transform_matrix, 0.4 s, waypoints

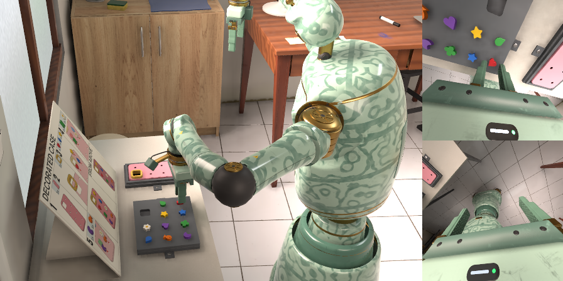R 413 -175 321, 0 0 -100, 0 -100 0, 110. L 448 300 49, 0 0 -100, 51 -86 0, 26. Base. Camera 97 1378 984, 20 -81 -55, -97 -26 3
right matrix: 1.000 0.000 -0.002 0.413 0.000 -1.000 0.000 -0.175 -0.002 0.000 -1.000 0.321; gripper: 0.110
left matrix: 0.860 0.511 0.003 0.448 0.511 -0.860 -0.001 0.300 0.002 0.003 -1.000 0.049; gripper: 0.026
base: 0.000 0.000 0.000

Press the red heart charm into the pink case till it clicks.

right matrix: 1.000 0.000 -0.001 0.413 0.000 -1.000 0.000 -0.175 -0.001 0.000 -1.000 0.321
left matrix: 0.862 0.507 0.002 0.449 0.507 -0.862 -0.003 0.299 0.000 0.003 -1.000 0.035
